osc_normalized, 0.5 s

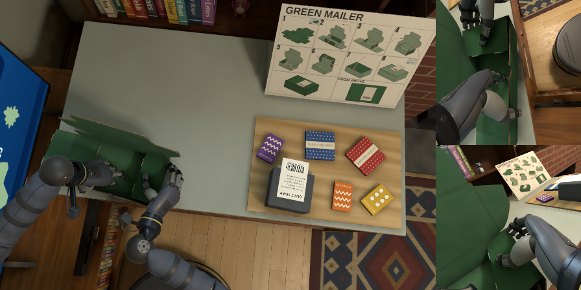R 569 67 233, 75 43 -50, 54 -83 11, 58, tips 19 10 125, 21 85 125, 4 81 125, -13 80 121, -28 82 109. L 511 248 202, -16 40 -90, -37 82 43, 87, tips 21 -12 125, 21 -104 125, 3 -122 118, -12 -107 122, -28 -103 103. Base. Camera 431 -125 1214, 24 3 -97, 12 -99 0

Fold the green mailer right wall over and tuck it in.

[-0.085, 0.071, 0.061, -0.498, -0.171, 0.075, 0.10, 0.001, 0.019, -0.007, 0.000, -0.071, 0.001, -0.003, -0.028, -0.005, 0.000, -0.034, 0.000, 0.000, -0.035, 0.000, 0.000, 0.000, 0.000, 0.000, 0.000, 0.000, -0.76, 0.000, 0.000, 0.000, 0.000, 0.000, 0.000, 0.000, 0.000, 0.000, 0.000, 0.000, 0.000, 0.000, 0.000, 0.000, 0.000, 0.000, 0.000]
